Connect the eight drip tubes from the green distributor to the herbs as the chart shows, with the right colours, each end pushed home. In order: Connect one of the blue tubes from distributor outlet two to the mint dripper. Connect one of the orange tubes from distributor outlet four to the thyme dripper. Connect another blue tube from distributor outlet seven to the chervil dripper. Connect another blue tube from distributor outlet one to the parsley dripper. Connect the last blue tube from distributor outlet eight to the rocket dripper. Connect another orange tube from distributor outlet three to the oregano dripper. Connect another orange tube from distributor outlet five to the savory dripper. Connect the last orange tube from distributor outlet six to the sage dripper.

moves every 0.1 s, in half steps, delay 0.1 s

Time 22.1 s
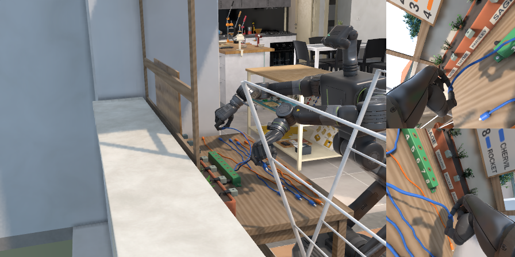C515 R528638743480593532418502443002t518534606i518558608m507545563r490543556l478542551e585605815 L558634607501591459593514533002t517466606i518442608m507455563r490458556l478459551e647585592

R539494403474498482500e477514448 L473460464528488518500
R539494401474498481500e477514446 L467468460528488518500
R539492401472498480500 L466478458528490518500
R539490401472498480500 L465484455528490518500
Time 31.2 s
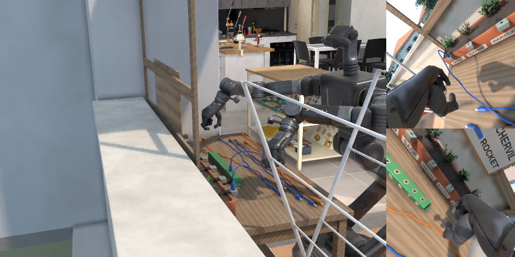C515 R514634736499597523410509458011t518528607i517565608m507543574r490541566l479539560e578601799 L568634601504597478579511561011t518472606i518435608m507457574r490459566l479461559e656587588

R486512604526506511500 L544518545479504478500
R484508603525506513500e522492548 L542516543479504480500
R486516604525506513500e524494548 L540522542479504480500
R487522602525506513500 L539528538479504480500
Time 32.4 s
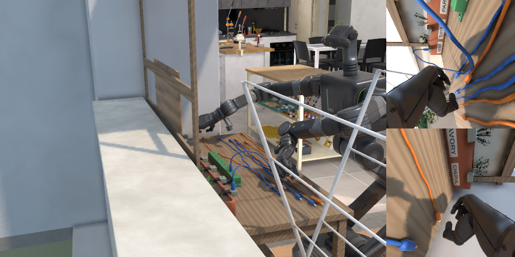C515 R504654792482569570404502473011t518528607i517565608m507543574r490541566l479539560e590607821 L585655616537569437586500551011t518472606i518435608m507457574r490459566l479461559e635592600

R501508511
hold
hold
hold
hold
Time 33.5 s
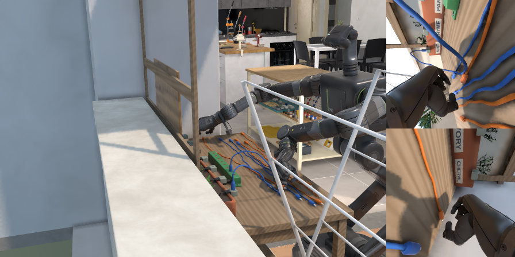C515 R504657793481567572404501474011t518528607i517565608m507543574r490541566l479539560e591608821 L585656615537567436586500550011t518472606i518435608m507457574r490459566l479461559e633593601

hold
Lt500498500i500502500
R503506497502512501500 L493510494500502500500t500499500i500501500
R502518494502526501500e476510460 L484522489500506500500t500494498i501506498m500500498r500500499l500500499
R500526494502528501500 L481528487t500497500i500502500m499500500r500501500l500500501
R499524498501518502500 L484526489t500496499i500504499m500500499r500500499l500500499
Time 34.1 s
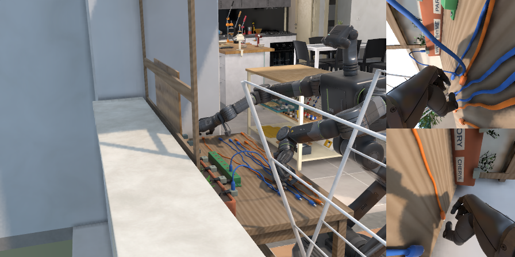C515 R504659793487566574402501481011t518528607i517565608m507543574r490541566l479539560e588610817 L583659614537566435587500549008t518470606i518437607m507457574r490459566l479461559e633594601

R502520501 L493522494t500502501i500499501m500500501r500500501l500500501
R504514501 L501516498t500502500i500501500
R504510501 L510514503i500499501
R501508498 L515514504t500502501i500497501
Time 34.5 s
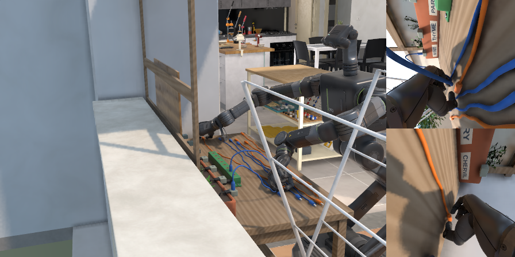C515 R504663793492566575401500489011t518528607i517565608m507543574r490541566l479539560e587612814 L580662613535567434588501548006t518469606i518439607m506457574r490460566l479461560e632596602

L516512509t500503501i500496501
L515510514i500497501
L509508521i500498501
R502500499 L503506528
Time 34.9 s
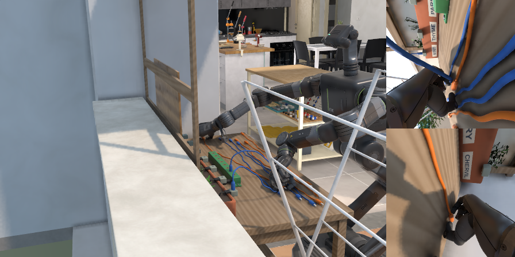C515 R504664793492566575401500490011t517528606i517565608m507543574r490541566l479539560e587612813 L582663615535567434588501548010t517470606i518435608m506457574r490460566l479461560e632597603

L497502532t502502501e478500521
Ri500501500 L492502535t503502501
L489502532t504502501i500500499
L490504528
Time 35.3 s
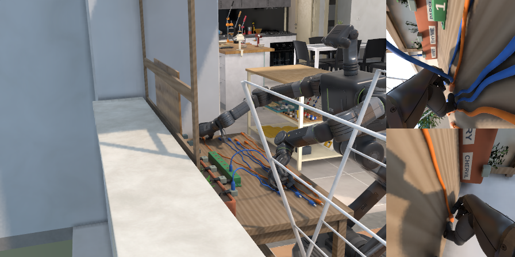C515 R504664793492566575401500489011t517529606i517566608m507543574r490541566l479539560e587612813 L581664621536567434588501548011t515471606i517434608m506457574r490460566l479461560e628598606

Rt501501500i500499500 L494504521t504499501i500502500
Rt501505500i500495500 Lt503495500i501505500
L501504504
Ri501495500 Li501506500
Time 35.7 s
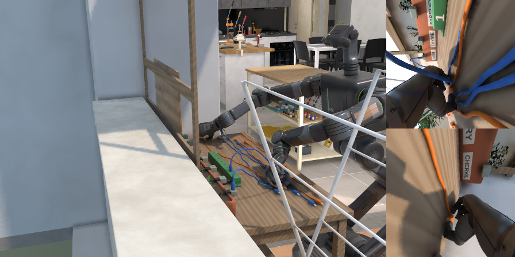C515 R504664793492566575401500489009t517530606i518565608m507543574r490541566l479539560e587612813 L580664624536567435588500548010t514471607i517435608m506457574r490460566l479461560e625598609

Ri501495500 Li500505500
Lt503502500i500505500
Rt500502500i500495500 Li501506500
R502502499501500498500t501504498i501494497l500500499 Li501506500
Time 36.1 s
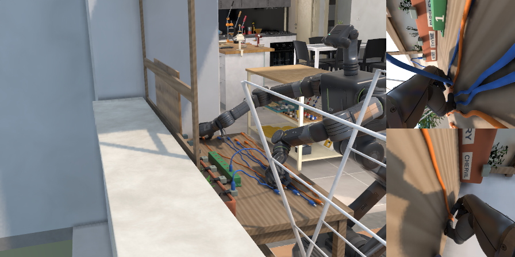C515 R504664793492566575401499489003t517533606i518560608m507543574r490541566l479539560e587612813 L579664625536567435588500548007t514470607i518440608m506457574r490460566l479461560e625599609

Rt502512493i503487492m500500497r500500497l500500497 Li501506500
Rt503519487i504481486 Li501506499
Rm500500497r500500497l501500497 Lt503500500i501506499
Rt503520488i502479486m500500497r500500497l501501498 Lt503498499i500503498
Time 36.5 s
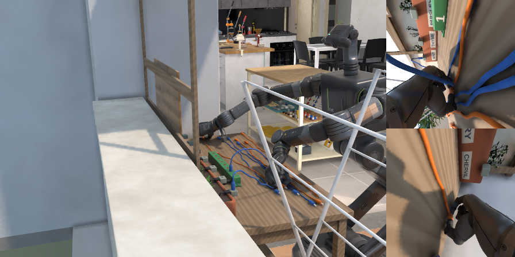C515 R504663793492566575401499490001t518535605i521559607m507543571r490541563l479539557e587612813 L579664625536567435588500548005t514472607i519446609m506457574r490460566l479461560e625598609

Rm500500497l501501498 Lt504489495i502510493m500500498r500500498l500500498
Rm500500497r500500497l500500498 Lt505480491i504517487m500500497r500500497l501500497
Rt503521487m500500497l500500498 Lt505477487i505522483m500500497r500500497
R502496499m500500497r500501497l500500498 L500500500t506477486i506523482m500500497r500500497l501499497
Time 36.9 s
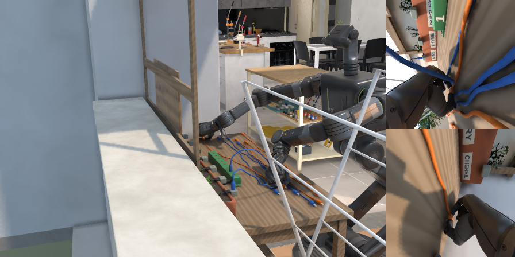C515 R504664792492566575401500489001t518535606i518559608m507543568r490540560l479540554e586612813 L579664625536567435588500548003t515469607i519445609m506457572r490460565l479461558e625599609

R504490495 L499494502t506477485i506524481m500500497r500500497
R503482490t503520487i505480486m500501498r500501498l500501498 L496486505i506525480m500500497r500500497l500500498e492488506
R503476488t501516490i503484489m500501498r500501498 L497480510t505476483m500500497r500500497l500500498e490478508
R504480493t500512493i502488492m500501497r500501498l500501498 L500480508t503479485i505523482m500500497l500500498
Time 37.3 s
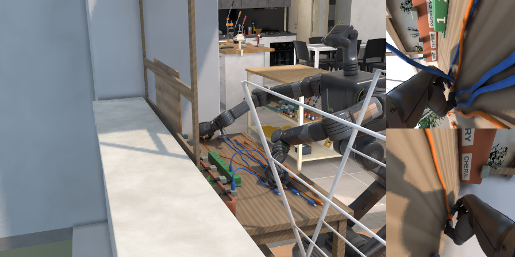C515 R504663792492566575401500489001t519535606i518558608m507544564r490541557l479540552e586612813 L579663625536567435588500548002t517468608i518445610m507456568r490460561l479460555e625598609

R503488497t500509495i502490494m500501498l500501499 Lt502483489i504520486m500500497r500499497l500499498
R502494499r499501499 Lt502487492i503516490m500500497l500499498
Lm500500497r500499498l500499498
Lm500499498
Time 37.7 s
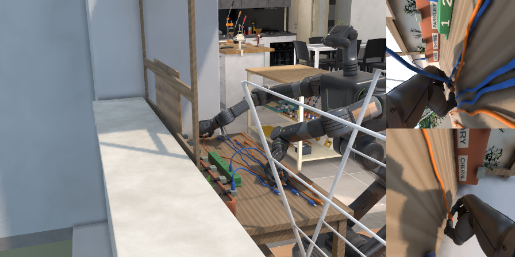C515 R504660791492566575401500489002t518534606i519558608m507545562r490542555l478542550e586611813 L579660627536567435588500548002t517468609i519445610m507456564r490459558l479459552e624595610

R506498493 L502498494500502500500
R515496481 L503498480500504500500r499499499l500499499
R526494466 L507496460500506500500
R536490450 L510496439500510500500
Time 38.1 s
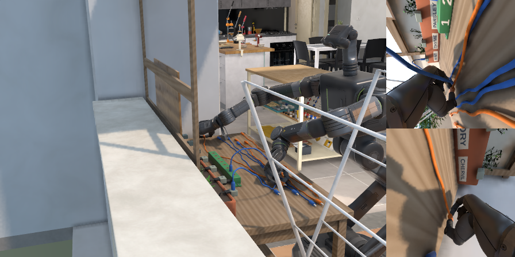C515 R505660789492566575401500489002t518534606i519558608m507545562r490543555l478542550e586611813 L578660625535566434588500547002t517468609i519445610m507455562r490459556l478459551e625595609

R544490437e489502478 L510494424500512500500
R548490432e487502472 L512494418502514501500
R548490432t500510495i501489494m500500501r500501500e486504469 L509494420502514501500
R544490437t500511494i501489493e486506467 L510498426500512500500t502486491i503517488r500499500
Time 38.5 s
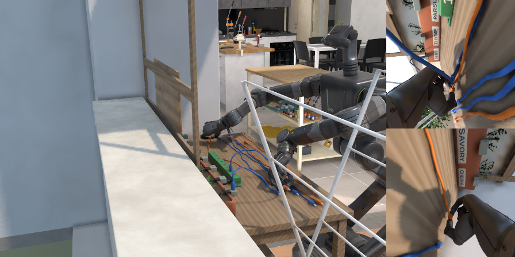C515 R513659778492566575401500489002t518534606i519558608m507545562r490543555l478542550e584612809 L580660611530567432592500540002t517468609i519445610m507455562r490458556l478458550e635592600

R540490445t500510495i501490494 L510502434500508500500
R533490453i502490494 L507504444t502487492i503516489
R532494459 L507510450e529498483
R529494462 L506512454e522498489
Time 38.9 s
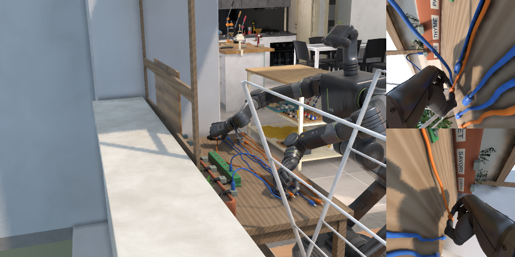C515 R521657766492566575401500489002t518534606i518558608m507545563r490543555l478542550e582613804 L581660597526567430594499534002t517468609i519445610m507455562r490457556l478458550e646590593

R523494467 L504510464
L501508480
R505500495 L502508494t502488493i503515490m500500501l500500501
Lt501492494i501507493m500500504r500501502l501502502
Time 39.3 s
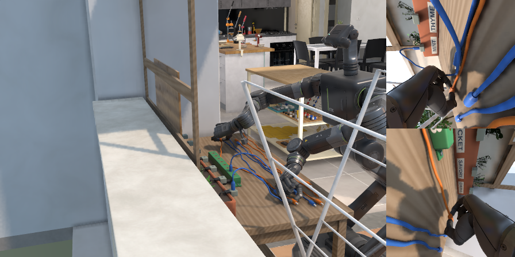C515 R526656759492565575401500489002t518534606i518558608m507545563r490543555l478542550e581614799 L582663589526567430594499534002t517468609i519445610m507455562r490457556l478458550e649591591

Lt501498497i500497496m500501506r500502506l501501504
Lt501502499i499492498m500501509r500502509l501502507
Li499492499l500501506
Lt500502500i499494500m500500505r500500504l500501504
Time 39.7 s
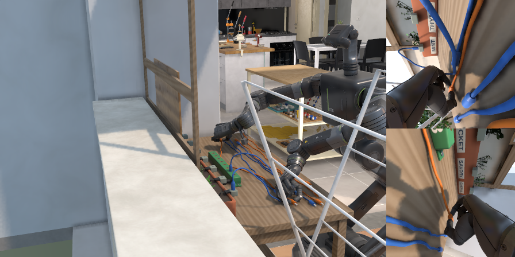C515 R526657759492565575401500489002t518534606i518558608m507545563r490543555l478542550e581614799 L582664589526567430594499534003t517467607i518441607m507457569r490459562l479460555e649591591

Li500498500
Li500501500
L504500501
L506504502
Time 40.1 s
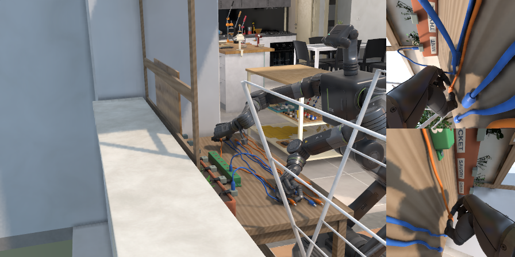C515 R526657759492566575401500489002t518534606i518558608m507545563r490543555l478542550e581614799 L582663589526567430594499534008t517469607i518436608m507457574r490460566l478461559e649591591

L506508500t500495500i500504500
Li500505500
hold
L504504501500500500500i501505500
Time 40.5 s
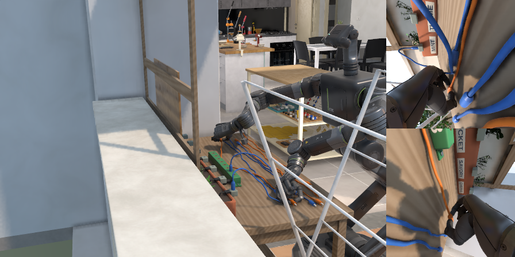C515 R526657760492566575401500489002t518534606i518558608m507545563r490543555l478542550e581614799 L582664589525567430594500534003t517466607i518439608m507457574r490460566l478461559e649591591

Lt501496497i501506497m500500499r500500499
Lt502487492i503514492m500500497r500500497l501500498
Lt504479486i505521486
Lm500500497r500500497l501500497
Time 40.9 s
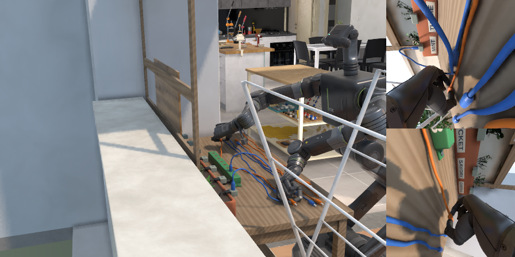C515 R526657760492566575401500489002t518534606i518558608m507545563r490543555l478542550e581614799 L582664589525567430594501534001t517465606i519440608m507457573r490459565l479461558e649591591

L503502503t503480487m500500497r500500497
L503496505m500500497l500500498
L502488507t503479486m500500497r500500497l500500498
L499480510t503480487m500500497l500499498
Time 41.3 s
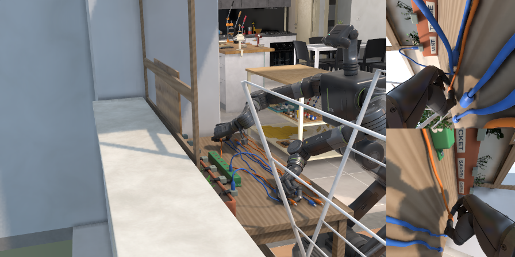C515 R526657759492566575401500489002t518534606i518558608m507545563r490543555l478542550e581614799 L582664589525567430594500534001t518464606i518440608m507457569r490460561l479461555e649591591

L497476510t502483490i504518489m500500497r500499497l500499498
L500484508t501488493i503514493m500500497r500499497l500499498
Lt500490494i502512494m500500497l500499498
Lt501490494m500499498r500499498
